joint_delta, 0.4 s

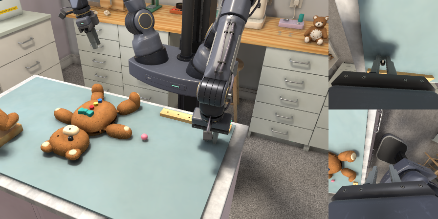R joints 24 -2 16 117 -8 71 57, 302 -254 184, -13 22 -97, -87 -50 0, 33. L joints 8 40 -13 88 -13 65 3, 436 338 27, -30 -6 -95, 21 -98 0, 16. Torso joints 521. Base. Camera 1127 583 625, -71 -43 -56, -52 85 0

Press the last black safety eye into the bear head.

R500500500499500501500497 L500500500500500501500484 B500500500
